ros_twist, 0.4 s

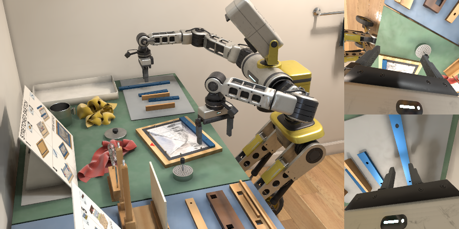R 508 -472 57, 0 0 -100, 2 -100 0, 36. L 391 345 150, 1 -1 -100, 98 22 0, 110. Base. Camera 797 1600 933, -18 -87 -47, -98 22 -3

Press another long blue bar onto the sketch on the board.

right_twist: {linear: {x: 0.014, y: -0.028, z: 0.000}, angular: {x: 0.00, y: 0.00, z: 0.03}}
right_gripper: {position: 0.036}
left_twist: {linear: {x: 0.000, y: 0.000, z: 0.000}, angular: {x: 0.00, y: 0.00, z: 0.00}}
left_gripper: {position: 0.110}
cmd_vel: {linear: {x: 0.000, y: 0.000}, angular: {z: 0.000}}
